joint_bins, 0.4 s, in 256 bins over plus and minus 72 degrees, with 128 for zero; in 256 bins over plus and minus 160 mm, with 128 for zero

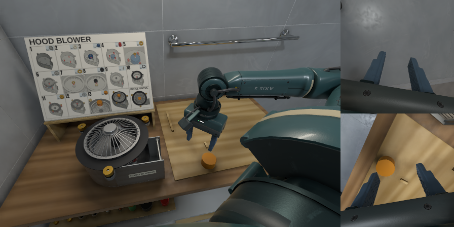R joints 83 91 -86 138 -93 87 121, 282 -333 929, 0 0 -100, 96 29 0, 66. L joints -11 29 -87 27 -66 17 -153, -144 375 396, -42 -9 -90, -75 59 29, 41. Torso joints 378. Base. Head -40 40. Camera 95 -54 1315, 59 -49 -64, -64 -77 0

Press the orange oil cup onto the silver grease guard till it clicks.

126 144 114 130 117 115 115 153 128 128 128 128 128 128 128 95 128 128 128 128 128 128
